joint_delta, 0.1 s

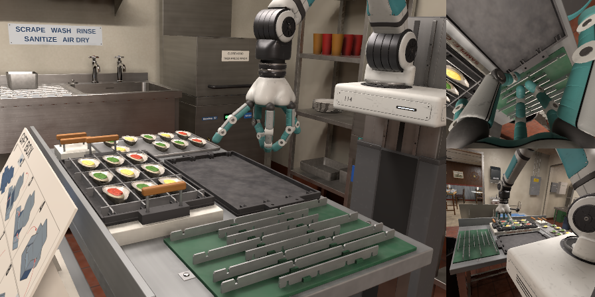R joints -5 28 105 0 47 -78, 580 51 143, 0 0 -100, 13 99 0, 16, tips 0 -14 147, 111 -36 129, 10 14 147, -10 14 147, -111 -36 129. Torso joints 769. Base. Camera 1217 712 377, -59 -76 -26, -80 60 3

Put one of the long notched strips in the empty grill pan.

R473587408512501515499t500500500i500500500m500500500r500500500l500500500 B500500500
